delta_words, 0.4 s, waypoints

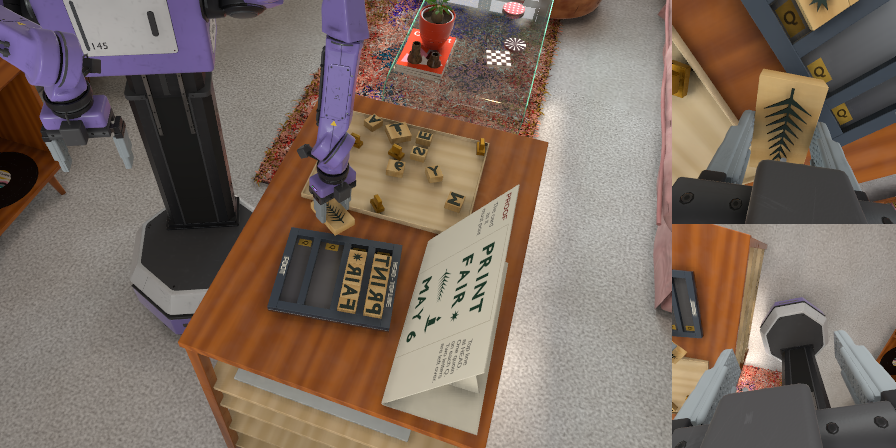R -401 744 707, 0 100 0, -100 0 -8, 94. L 4 1074 868, 0 100 1, -81 0 -58, 55. Base. Camera 1156, 1 79 61, 100 -1 0

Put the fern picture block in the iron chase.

R right 0 L left 15 near 123 tipaway 1 cw 33 tipright 2 close 10 B500500500
